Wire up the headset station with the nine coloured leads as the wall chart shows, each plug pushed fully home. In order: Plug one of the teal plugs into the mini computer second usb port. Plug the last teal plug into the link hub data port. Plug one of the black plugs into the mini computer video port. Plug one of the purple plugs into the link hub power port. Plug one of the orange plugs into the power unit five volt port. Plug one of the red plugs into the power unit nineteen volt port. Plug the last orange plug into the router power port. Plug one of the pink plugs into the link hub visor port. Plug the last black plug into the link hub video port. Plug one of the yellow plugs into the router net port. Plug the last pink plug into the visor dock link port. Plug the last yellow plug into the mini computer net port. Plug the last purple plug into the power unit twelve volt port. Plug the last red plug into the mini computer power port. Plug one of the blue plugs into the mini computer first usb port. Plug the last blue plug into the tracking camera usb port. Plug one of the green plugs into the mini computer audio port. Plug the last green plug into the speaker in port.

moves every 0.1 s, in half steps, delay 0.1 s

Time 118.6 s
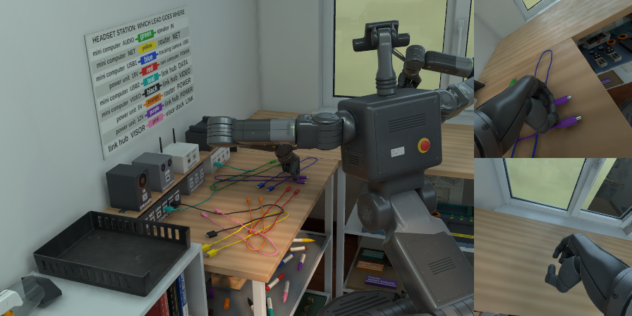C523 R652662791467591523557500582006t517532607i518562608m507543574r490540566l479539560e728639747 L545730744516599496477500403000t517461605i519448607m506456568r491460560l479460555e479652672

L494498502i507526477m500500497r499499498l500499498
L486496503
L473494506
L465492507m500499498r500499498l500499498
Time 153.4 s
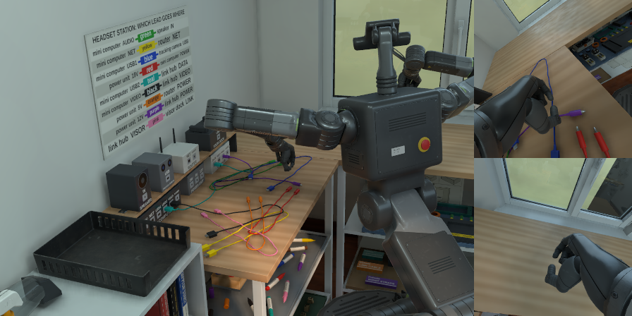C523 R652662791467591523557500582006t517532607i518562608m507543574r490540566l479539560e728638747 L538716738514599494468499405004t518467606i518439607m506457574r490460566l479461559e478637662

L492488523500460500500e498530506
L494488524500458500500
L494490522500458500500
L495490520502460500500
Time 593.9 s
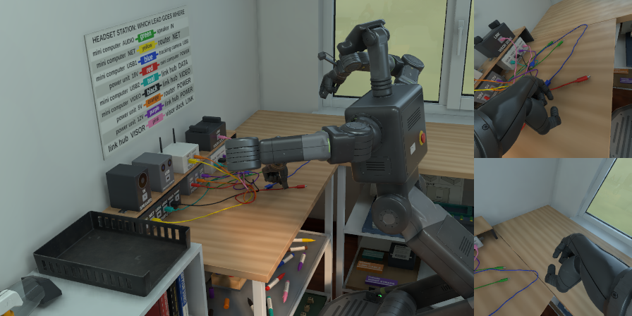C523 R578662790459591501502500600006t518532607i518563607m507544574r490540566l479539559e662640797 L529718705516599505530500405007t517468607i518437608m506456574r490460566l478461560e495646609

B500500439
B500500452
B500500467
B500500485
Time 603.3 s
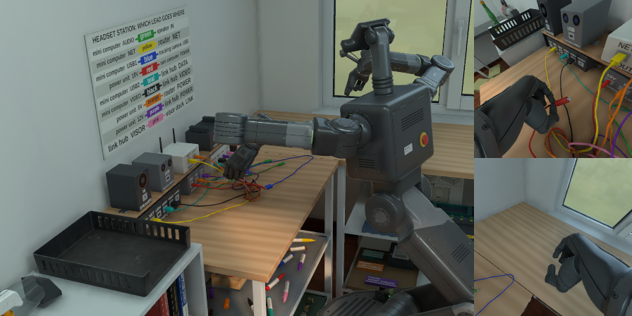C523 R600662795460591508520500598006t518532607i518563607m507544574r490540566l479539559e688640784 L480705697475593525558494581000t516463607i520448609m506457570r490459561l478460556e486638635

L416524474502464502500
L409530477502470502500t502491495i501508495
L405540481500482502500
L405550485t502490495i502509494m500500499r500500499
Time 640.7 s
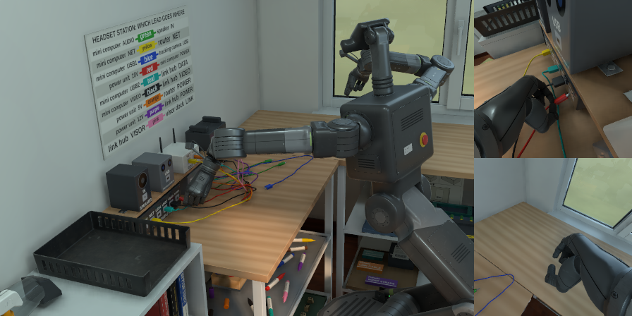C523 R600662795460591508520500598006t518532607i518563607m507544574r490540566l479539559e688640784 L444725693465591521536492593000t516460606i519447609m506455563r490457556l479458551e486649637

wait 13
L500498500
hold
L498498502
hold
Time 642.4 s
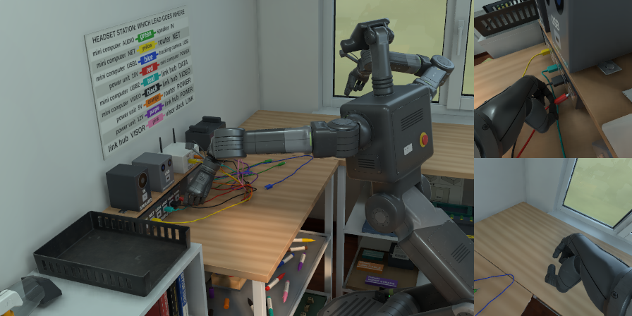C523 R600662795460591508520500598006t518532607i518563607m507544574r490540566l479539559e688640784 L443725693466591521536492593000t516460606i519447609m506455563r490457556l479458551e486649638

L496500500
hold
L498500498
L498498500
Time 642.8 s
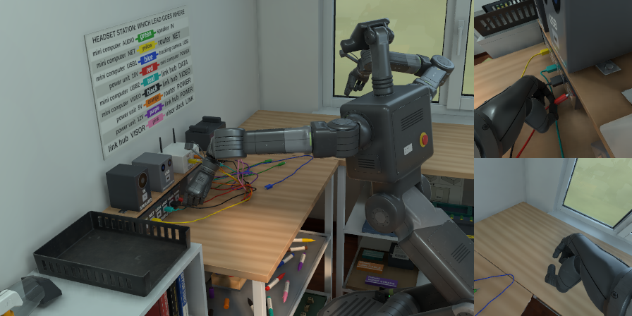C523 R600662795460591508520500598006t518532607i518563607m507544574r490540566l479539559e688640784 L443726693466592521536492593000t516460606i519447609m506455563r490457556l479458551e486649638

hold
hold
L498496500
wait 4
L496496500
hold
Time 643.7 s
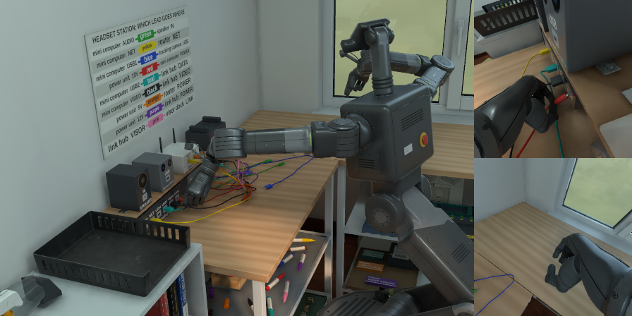C523 R600662795460591508520500598006t518532607i518563607m507544574r490540566l479539559e688640784 L443726693466592521536492593000t516460606i519447609m506455563r490457556l479458551e486649638

L496496500500500500500
L494492500
L494486500500502500500
L494482500
L492478499500502500500
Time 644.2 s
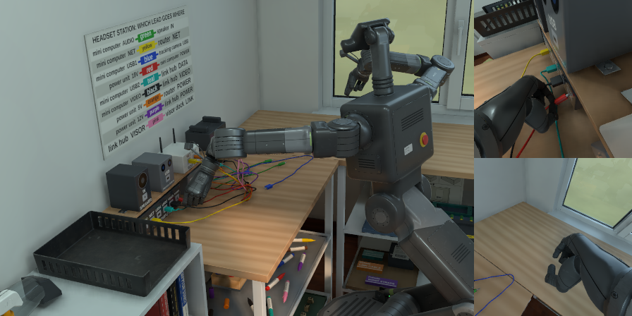C523 R600662795460591508520500598006t518532607i518563607m507544574r490540566l479539559e688640784 L443725693466592521537493593000t516460607i519447609m507455563r490457556l479458551e486649638

L492476499500502502500
L490474501
L490476503502502504500t508472475i508529472
L490480503
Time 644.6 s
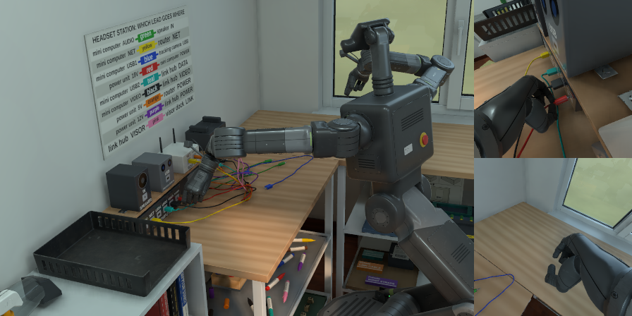C523 R600662795460591508520500598006t518532607i518563607m507544574r490540566l479539559e688640784 L442723692467592520538493592000t515460607i519445609m507455563r490457556l479458551e486648637

hold
hold
hold
L490490505504504504500
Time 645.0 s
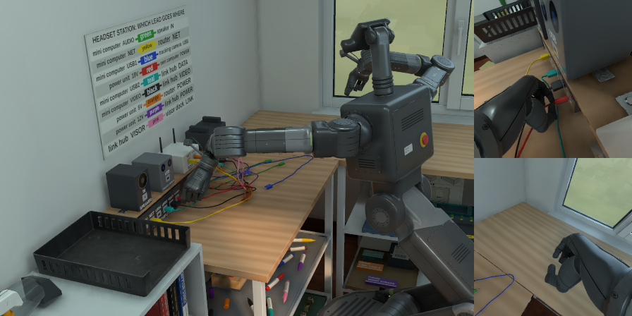C523 R600662795460591508520500598006t518532607i518563607m507544574r490540566l479539559e688640784 L442722693467592521538493592000t515459606i518445610m507455563r490457556l479458551e486647637

L486490505504504506500
L483490507505506510500
L481492509505504510500
L481492509
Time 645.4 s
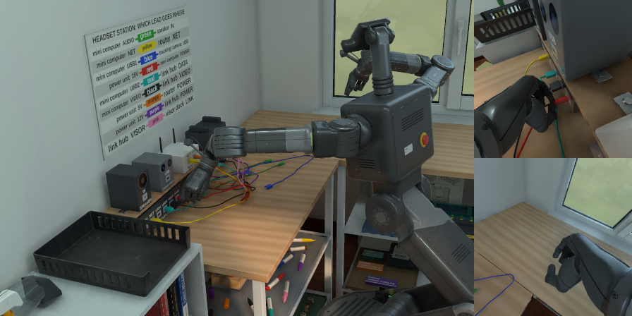C523 R600662795460591508520500598006t518532607i518563607m507544574r490540566l479539559e688640784 L441722693464591523541493591000t515459606i518444610m507455563r490457556l479458551e486648636

L479490508504500506500
L477488508
hold
hold
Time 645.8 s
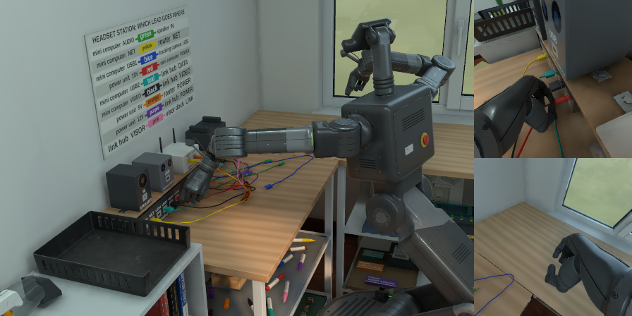C523 R601662795460591509520500598006t518532607i518563607m507544574r490540566l479539559e688640784 L441722693463590523541493591000t515459606i518444610m507455563r490457556l479458551e486648636

L490492503502500502500
L502496498500500500500t508473476i508529473l499500500
L504498496t506480483i506524480m500501502r500501502l500501501
Lt504495495i502508492m500502507r500504504l501501503
Lt503508500i500495498m500502509r500502508l501503506
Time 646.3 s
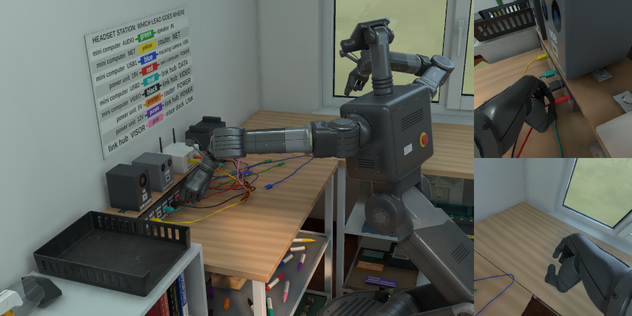C523 R600663795460591508520500598006t518532607i518563607m507544574r490540566l479539559e688640784 L441722693463590523541493591000t515459606i518445610m507455564r490458557l478459551e486648636

Lt502510500i499492498m500500504r500501507l501502507
Lt502510501i499492500m500500502r500500505
Lt500505501i499496501m500500502
Lt500501500m500500502r500500502l500500501
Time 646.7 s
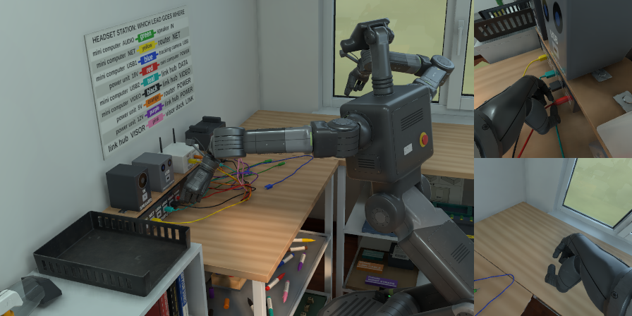C523 R600662795460591508520500598006t518532607i518563607m507544574r490540566l479539559e688640784 L441722693463590523541493591006t517468606i518438607m507456570r490460565l479461558e486648635

L500496498t500499500m500500502r500500501
L504488498t500499500m500500502
L508476497
L513464493
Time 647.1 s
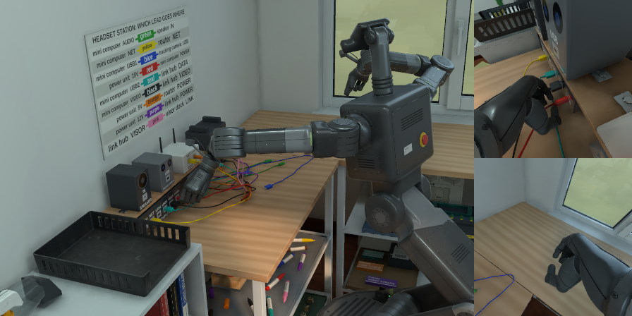C523 R600663795460591508520500598006t518532607i518563607m507544574r490540566l479539559e688640784 L442721693463590523541493591007t518469606i518437608m507457573r490460566l479461559e486647635

L517454489
L531446488
L547442491500498500500
L565440495498492498500
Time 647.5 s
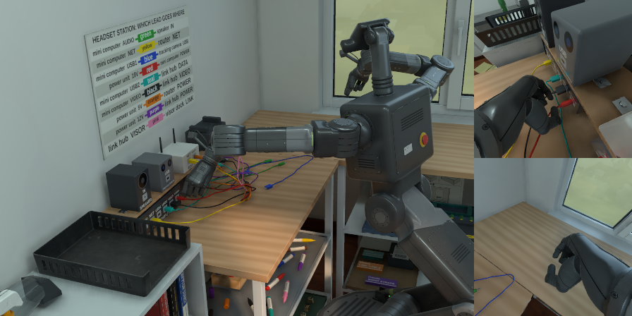C523 R600662795460591508520500598006t518532607i518563607m507544574r490540566l479539559e688640784 L446712691463590523541493591006t518468606i518437608m507457574r490460566l479461559e486642630

L580444502498484496500e501474512
L593452513496474494500e505456546
L597462521495468492500e509446569
L592470527495464492500e516438583
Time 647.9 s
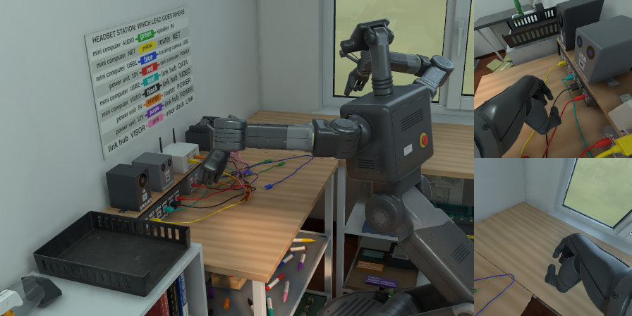C523 R600663795460591508520500598006t518532607i518563607m507544574r490540566l479539559e688640785 L460703692463591519532493595006t518468606i518437608m507457574r490460566l479461559e486638633

L588482527495462490500e520448584
L582488528497460490500e522458580
L576492530497460490500e523468572
L574496532497460490500e523482570
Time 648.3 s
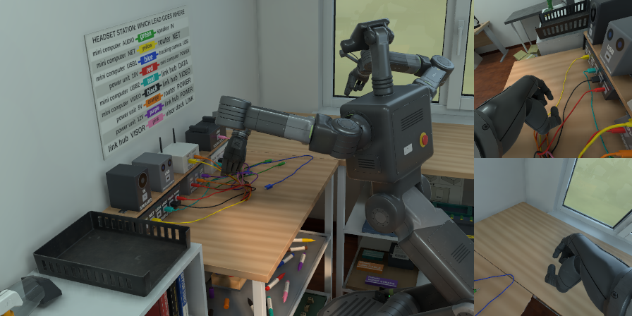C523 R600663795460591508520500598006t518532607i518563607m507544574r490540566l479539559e688640785 L479698698465594505503495600006t518468606i518437608m507457574r490460566l479461559e491626652

L570496535499462490500e519496562
L569500537501462488500e516506553
L569506537501462488500
L569510539501462490500
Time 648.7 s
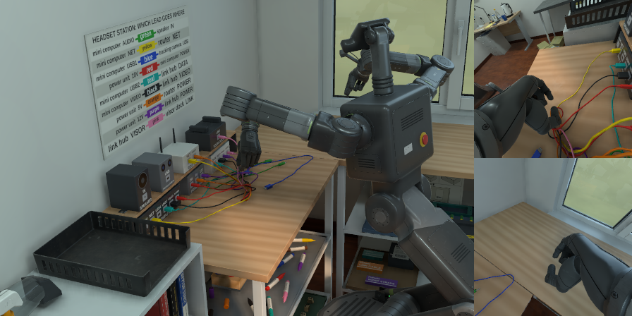C523 R600663795460591508520500598006t518532607i518563607m507544574r490540566l479539559e688640785 L494699705472596496477497597006t518468606i518437608m507457574r490460566l479461559e494626663

L567512543501462490500
L569520547503462490500
L568528551503464490500
L568538555505466490500
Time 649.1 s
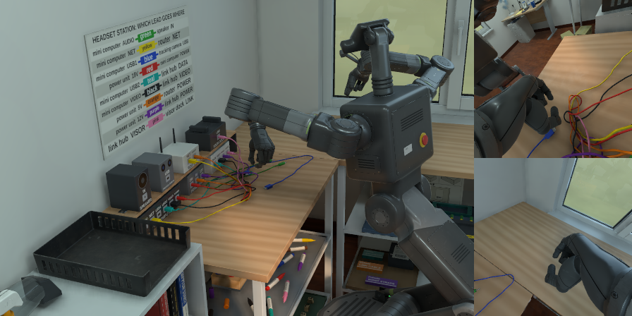C523 R600663795460591508520500598006t518532607i518563607m507544574r490540566l479539559e688640785 L506701713479597491455499589006t518468606i518437608m507457574r490460566l479461559e496630671

L564546559505468492500
L556550554504478494500
L547550548502490496500
L533542537
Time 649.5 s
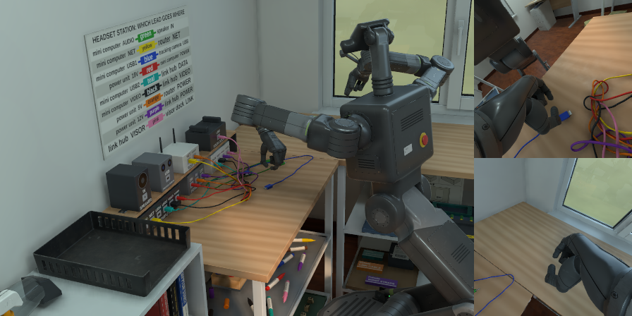C523 R600663795460591508520500598006t518532607i518563607m507544574r490540566l479539559e688640785 L520711725487598489437500577006t518468606i518437608m507457574r490460566l479461559e502641683

L522530526
L511516513
L504506504
hold
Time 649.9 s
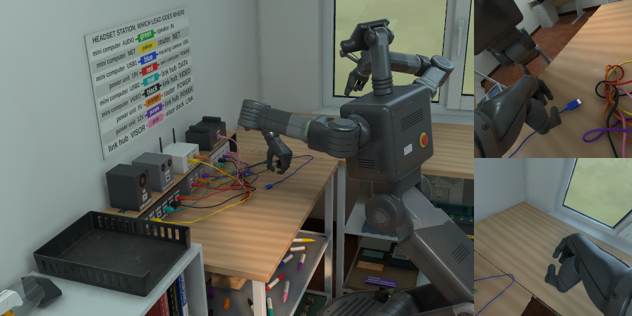C523 R600663795460591508520500598006t518532607i518563607m507544574r490540566l479539559e687640785 L524717731487599489436500577006t518468606i518437608m507457574r490460566l479461559e505644687

hold
hold
L494508496500498500500
L488520493500496500500
L487536491500494500500
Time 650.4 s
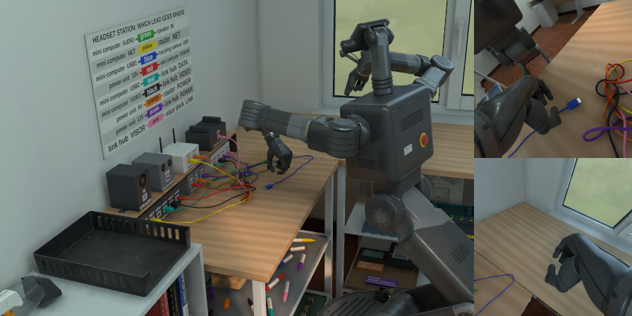C523 R600662795460591508520500598006t518532607i518563607m507544574r490540566l479539559e688640785 L523719730487599489436500577006t518468606i518437608m507457574r490460566l479461559e505645687

L488540493502492500500
L490536495
L492526495
L496520494
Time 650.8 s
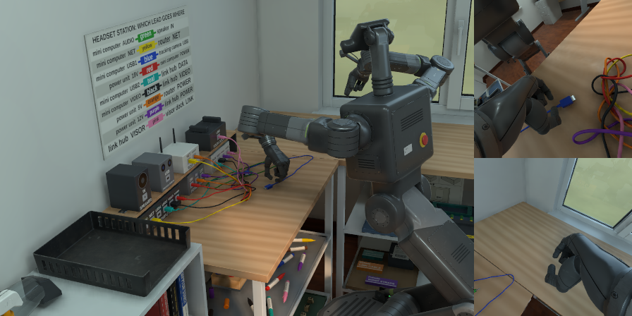C523 R600663795460591508520500598006t518532607i518563607m507544574r490540566l479539559e688640785 L521726730488599489433500574006t518468606i518437608m507457574r490460566l479461559e505650687

L496518494500498500500
L496514496
L498510498
L500504498
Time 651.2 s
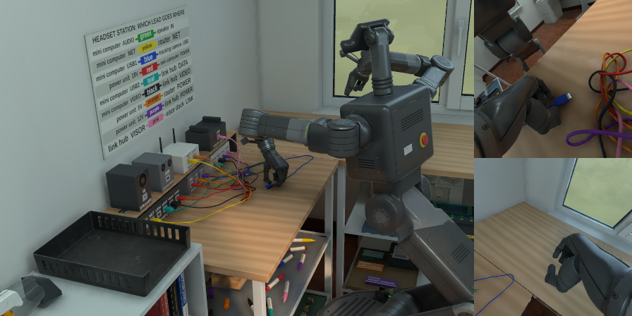C523 R600663795460591508520500598006t518532607i518563607m507544574r490540566l479539559e688640785 L520729729488599489432500574006t518468606i518437608m507457574r490460566l479461559e505652687

hold
Lt500498500i501503500
Lt500496500i501505500
Li501505500
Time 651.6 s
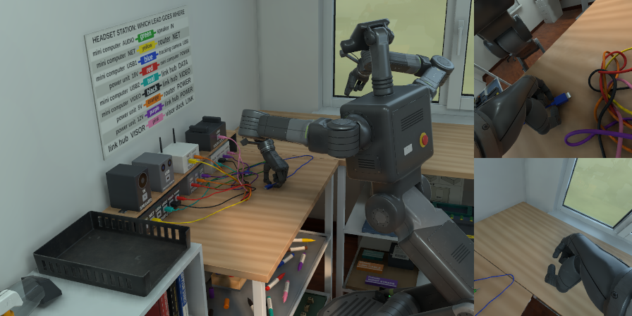C523 R600663795460591508520500598006t518532607i518563607m507544574r490540566l479539559e688640785 L520730729488599489432500574004t518467606i518440608m507457574r490460566l479461559e505652687

Lt500497500i500505500
Lt500498500i500505500
Li501505500
Lt500498500i501505500
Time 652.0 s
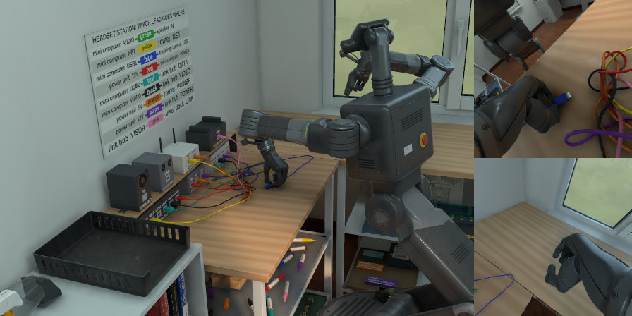C523 R600663795460591508520500598006t518532607i518563607m507544574r490540566l479539559e688640785 L520730729488599489432500574000t518464607i519445608m507457574r490460566l479461559e505652687

Lt500497497i501505497
Lt502483489i503516488m500500498r500500497l500499498
Lt504473480i506524478m500500497l501500497
Lt504472478i506525477m500500497r500500497l501499497
